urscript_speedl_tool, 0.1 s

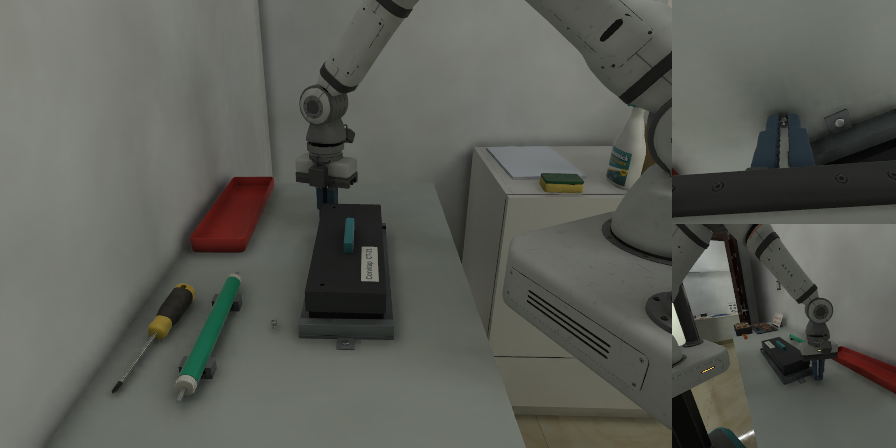R -26 401 889, 0 100 -1, 91 0 -41, 8. Base. Camera 422, -1 43 90, 100 2 0

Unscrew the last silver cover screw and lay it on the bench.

speedl(in_tool([0.000, 0.000, 0.000, 0.00, 0.00, 0.00]), a=5)
rq_move(209)
set_base([0.000, 0.000, 0.00])
